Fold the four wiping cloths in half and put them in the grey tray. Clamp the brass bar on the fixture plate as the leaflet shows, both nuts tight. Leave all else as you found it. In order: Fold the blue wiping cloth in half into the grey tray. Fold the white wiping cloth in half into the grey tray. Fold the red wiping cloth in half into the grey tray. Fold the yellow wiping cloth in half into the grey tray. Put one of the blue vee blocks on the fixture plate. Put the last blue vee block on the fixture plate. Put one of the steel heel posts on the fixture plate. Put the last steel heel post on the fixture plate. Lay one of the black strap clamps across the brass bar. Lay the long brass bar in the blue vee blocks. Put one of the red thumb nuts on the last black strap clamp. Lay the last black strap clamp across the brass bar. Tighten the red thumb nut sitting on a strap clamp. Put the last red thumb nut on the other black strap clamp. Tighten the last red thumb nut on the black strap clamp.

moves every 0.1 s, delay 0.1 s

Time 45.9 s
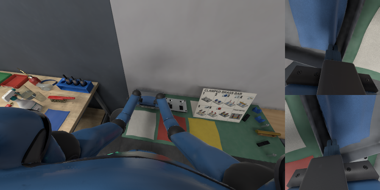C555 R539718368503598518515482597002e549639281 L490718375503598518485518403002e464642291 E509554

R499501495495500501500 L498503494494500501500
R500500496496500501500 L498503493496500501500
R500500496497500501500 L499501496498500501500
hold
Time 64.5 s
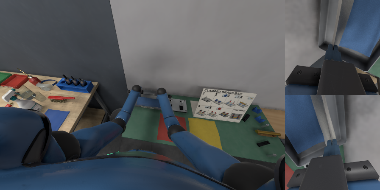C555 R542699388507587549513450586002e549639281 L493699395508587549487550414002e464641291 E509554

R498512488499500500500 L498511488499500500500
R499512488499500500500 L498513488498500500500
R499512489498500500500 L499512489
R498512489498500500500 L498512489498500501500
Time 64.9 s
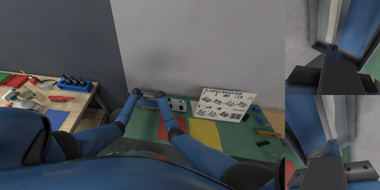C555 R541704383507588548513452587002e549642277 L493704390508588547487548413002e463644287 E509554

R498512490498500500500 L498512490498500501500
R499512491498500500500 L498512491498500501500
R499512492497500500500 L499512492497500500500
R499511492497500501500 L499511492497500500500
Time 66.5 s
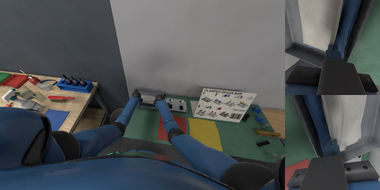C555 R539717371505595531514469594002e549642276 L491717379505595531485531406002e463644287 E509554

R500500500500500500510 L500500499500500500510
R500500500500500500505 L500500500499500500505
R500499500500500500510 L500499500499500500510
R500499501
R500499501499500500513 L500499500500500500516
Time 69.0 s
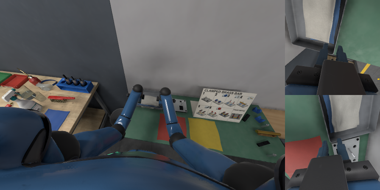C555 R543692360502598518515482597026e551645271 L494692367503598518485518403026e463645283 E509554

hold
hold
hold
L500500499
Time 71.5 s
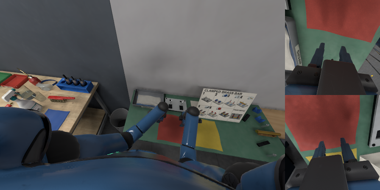C555 R586703316500600502517498599043e559653241 L538703325500600501483501401043e476646272 E509554

R518517485 L518517486
R511518489499501500500 L511518489
R504520492 L505520493
R500520495 L501520495
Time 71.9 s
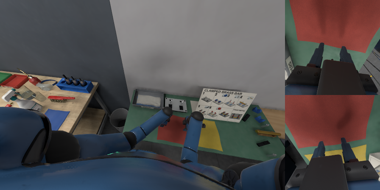C555 R593711311499600500518500598046e559653239 L544711320499600500482500402046e480644272 E509554

R499518496 L499518497
R499516497 L499516497
R500512498 L499511498
R500508499 L500508499
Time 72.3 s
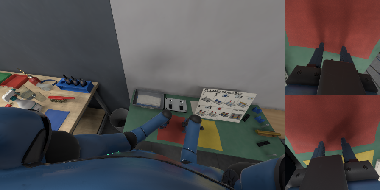C555 R593719309500600500519500598046e558653237 L544719318500600500482500402046e481644272 E509554

R500505500 L500506500
R500504500 L500504500
R500503500 L499503500
R500502500 L499502500
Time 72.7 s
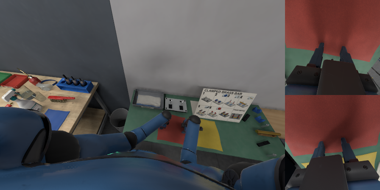C555 R593721309500600500519500598046e558653237 L544721318500600500482500402046e481644272 E509554

R500501500500500500497
R500501500500500500496
R500501500500500500509
hold
hold
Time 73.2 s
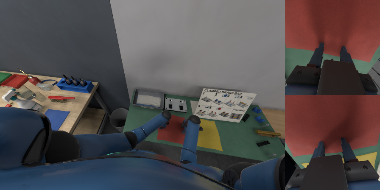C554 R593721309500600500519500598046e558653238 L545721318500600500482500402046e481644273 E509554

hold
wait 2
L499502500
hold
L499502500500501500497
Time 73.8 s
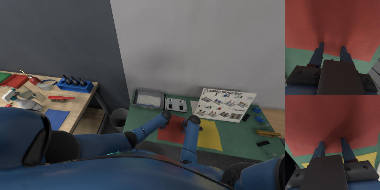C554 R593721309500600500519500598045e558653238 L545721318500600500482500402046e482644273 E509554

L499502500500501500490
L499502500500500500497
R499501500500500500494 L499502500500500500492
hold
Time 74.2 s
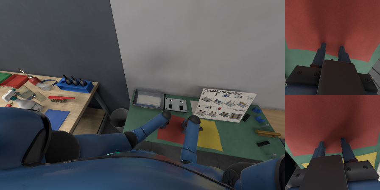C554 R593721309500600500519500598045e558653238 L545721318500600500482500402036e481644273 E509554

R500501500500500500493 L499502500500500500504
hold
R500501500500500500495 L499502500500500500496
hold
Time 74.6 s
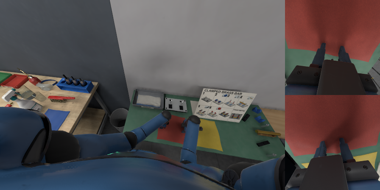C554 R593721309500600500519500598034e558653238 L545721318500600500482500402039e481644273 E509554

hold
hold
R500501501500500500493 L500502500500500500493
hold
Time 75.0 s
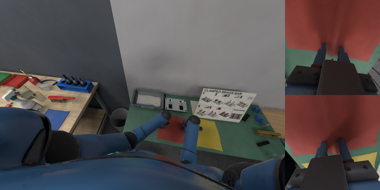C554 R593721309500600500519500598028e558653238 L544721318500600500482500402028e481644273 E509554

hold
R500501500500500500495 L500502500500500500494
hold
R500501500500500501493 L500502500500500500494
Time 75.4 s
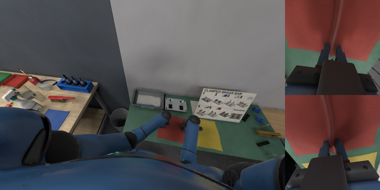C554 R593721309501600500519500598022e558653238 L545721318500600500482500402022e481644272 E509554

hold
R500501501500500500500
R500501501500500500495 L499502500500500500494
hold
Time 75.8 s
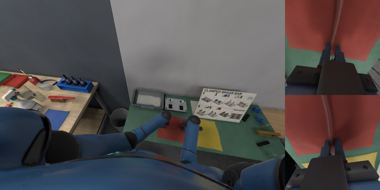C554 R593721309500600500518500598011e558653238 L545721318500600500482500402011e482644272 E509554

hold
R500501500500500500496 L500502500500500500496
hold
L499502500499500500503
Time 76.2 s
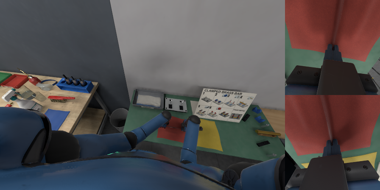C555 R593721309500600500518500598005e558653238 L545721318500600501482501402005e481644272 E509554

R500501500500500500495 L499502500499500500495
hold
hold
hold
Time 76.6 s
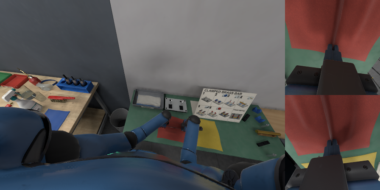C554 R593721309500600500518500598002e558653238 L545721318500600500482500402002e482644273 E509554

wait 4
R500499500 L499500499
R500496500 L499497499
R500492500 L499492500501500500500
R500487499501500500500 L500487500
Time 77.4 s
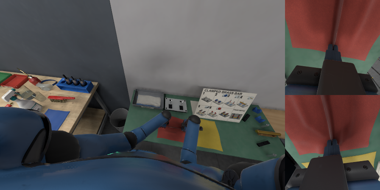C555 R593720309500600500518500598002e558653237 L544720318500600500482500402002e481644272 E509554

R500484499 L500484500501500500500
R500482500501500500500 L500482500501500500500
R500481500 L500481500501500500500
R501481500501500499500 L500481500501500500500
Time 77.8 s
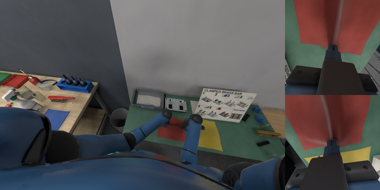C555 R593713309500600502518498598002e558653236 L544713318501600502482502402002e480645271 E509554

R501482500 L500481500501500500500
R500481500501500500500 L500481500501500500500
R500481501 L499481501501500500500
R500481501501500500500 L499481501501500500500
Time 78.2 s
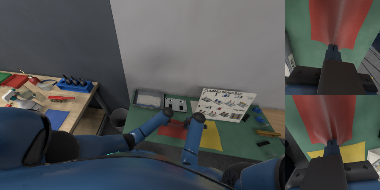C555 R593704309500600503518497598002e557653236 L544705318501600503482503402002e479646270 E509554

R500481501501500499500 L500481501502500500500
R500482502502500499500 L500482502502500500500
R500482505503500500500 L500482504502500500500
R500482508503500500500 L500482507503499500500
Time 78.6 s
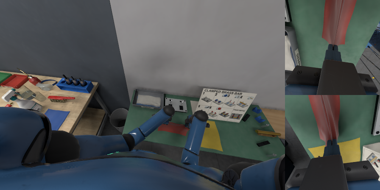C555 R593696310501600506518494598002e557653236 L544696319502600506482506402002e478646270 E509554

R500483511504499499500 L500483510505499500500
R500484513505499499500 L500483512505499499500
R500483514505499499500 L499483513505499499500
R500483514505499499500 L499483513506499499500
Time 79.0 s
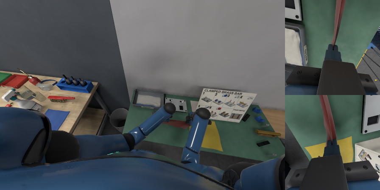C555 R593689315502599512517488598002e558653238 L544689323502599512483512402002e479646270 E509554

R500483514506499499500 L499483513506499500500
R500483514506499499500 L499484513505499500500
R500485513505499499500 L500485511505499499500
R500487511504500499500 L499488509504499499500
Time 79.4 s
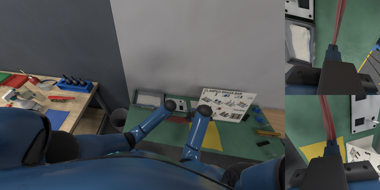C555 R593681321503598520515479597002e560653241 L544681329503598520485520403002e480645272 E509554

R500491507 L499491507503500500500
R500494505502500500500 L500494505502500500500
L500497502
hold
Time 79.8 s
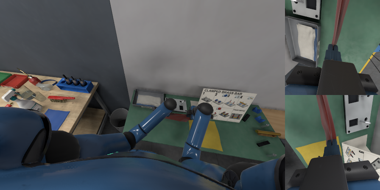C555 R593678324504597524515476596002e561652243 L544678332504597524485524404002e480644272 E509554

hold
hold
hold
hold
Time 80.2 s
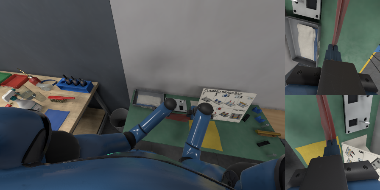C555 R593678324503597524515476596002e561652243 L544678332504597524485524404002e480644272 E509554

hold
hold
hold
hold
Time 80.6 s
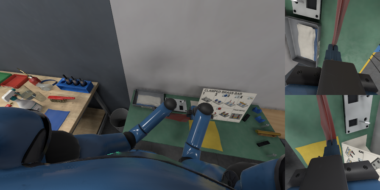C555 R593678324503597524515476596002e561652243 L544678332504597524485524404002e480644272 E509554

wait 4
R499499500 L499499500
R496499501 L496499501501500500500
R492499502 L491500503
R485499505501500500500 L485499505501500500500
